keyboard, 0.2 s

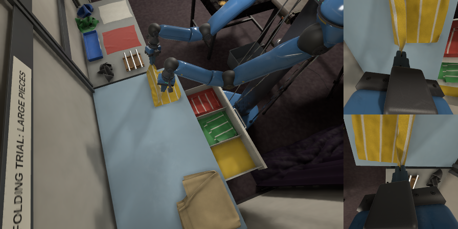R -168 863 779, -20 97 -17, -75 -26 -61, 3. L -87 852 553, -27 96 0, 96 27 1, 2. Base. Camera 1826, -4 91 41, 100 4 0

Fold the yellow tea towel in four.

R> d18 f12 w7 i2 q3 l2 x3 L> d18 f14 w6 k1 e3 l3
